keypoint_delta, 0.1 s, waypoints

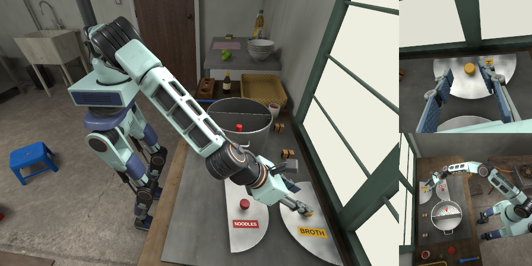R 264 476 296, 77 64 7, 10 -1 -100, 55. Base. Camera 587, -2 63 78, 100 3 0

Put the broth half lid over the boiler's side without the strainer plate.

R517523499499500497498501505 B500500500
